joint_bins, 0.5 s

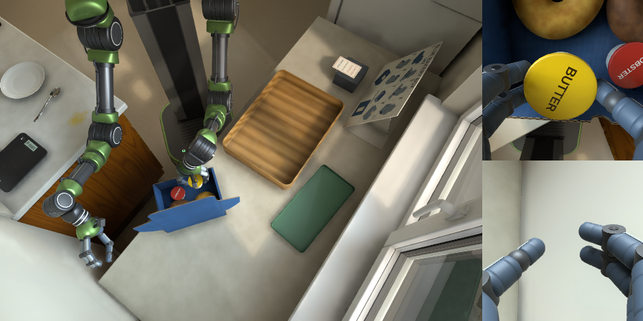R joints 25 43 75 39 -93 -4, 824 -413 1011, 96 14 -24, 28 -50 82, 30, tips 0 -24 146, 12 22 147, -12 22 146. L joints -23 33 94 35 -101 125, 601 -58 897, 12 0 -99, -1 -100 0, 49, tips 0 33 145, 12 -34 146, -12 -33 146. Torso joints 498. Base. Camera 1046 45 2120, -36 8 -93, 28 96 -3

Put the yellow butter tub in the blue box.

128 128 128 128 128 128 59 128 128 128 128 128 128 128 128 128 129 121 111 127 147 114 69 128 128 128 128 128 128 128 128 128 128 128 128 128
